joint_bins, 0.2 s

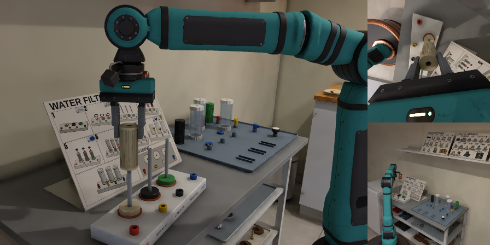R joints -44 0 90 0 90 99, 488 408 236, 0 -1 -100, 82 57 -1, 41. Camera 10 891 461, 54 -79 -28, -82 -57 4

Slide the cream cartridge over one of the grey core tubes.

128 128 139 128 117 128 84
